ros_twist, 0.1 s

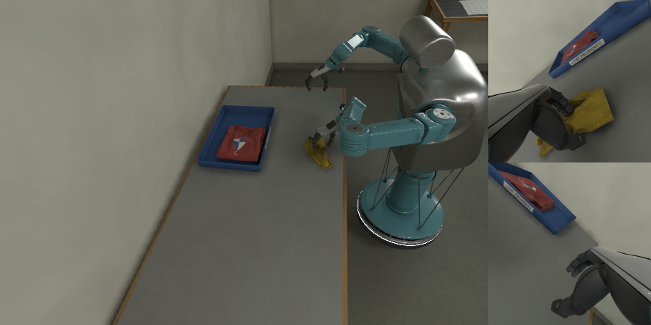R 540 -224 97, 0 1 -100, 100 1 0, 61, tips 15 9 124, 21 85 125, 4 84 125. L 487 138 29, 7 5 -100, -87 -48 -9, 47, tips 15 -16 125, 21 -78 125, 4 -78 125. Base. Camera 509 1142 962, 25 -65 -72, -97 -23 -12

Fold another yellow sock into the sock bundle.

right_twist: {linear: {x: 0.000, y: 0.000, z: 0.000}, angular: {x: 0.00, y: 0.00, z: 0.00}}
right_gripper: {position: 0.061}
right_thumb: {thumb_x: 0.000, thumb_y: 0.000, thumb_z: 0.000}
right_index: {index_x: 0.000, index_y: 0.000, index_z: 0.000}
right_middle: {middle_x: 0.000, middle_y: 0.000, middle_z: 0.000}
left_twist: {linear: {x: 0.000, y: -0.001, z: -0.009}, angular: {x: 0.00, y: 0.00, z: 0.00}}
left_gripper: {position: 0.048}
left_thumb: {thumb_x: 0.000, thumb_y: 0.000, thumb_z: 0.000}
left_index: {index_x: 0.000, index_y: 0.000, index_z: 0.000}
left_middle: {middle_x: 0.000, middle_y: 0.000, middle_z: 0.000}
cmd_vel: {linear: {x: 0.000, y: 0.000}, angular: {z: 0.00}}
